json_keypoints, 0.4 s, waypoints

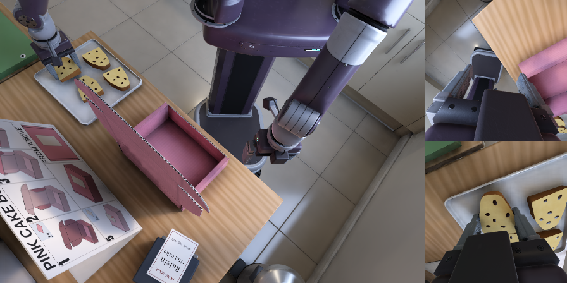R 59 -650 29, 0 1 -100, -60 80 1, 66. L 409 -62 137, 0 0 -100, 0 -100 0, 94. Base. Camera 644 -283 782, -40 12 -91, 5 99 11
{"right": {"points": [59.0, -650.6, 148.9, 84.8, -684.2, 28.7, 33.7, -615.2, 29.1]}, "left": {"points": [409.5, -61.9, 257.3, 409.3, -118.5, 137.1, 409.3, -4.5, 137.4]}, "base": [0.0, 0.0, 0.000]}

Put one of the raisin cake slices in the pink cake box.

{"right": {"points": [58.8, -650.9, 196.4, 83.0, -682.1, 76.2, 35.4, -617.7, 76.6]}, "left": {"points": [409.3, -60.6, 257.5, 409.1, -117.5, 137.5, 409.1, -3.5, 137.6]}}
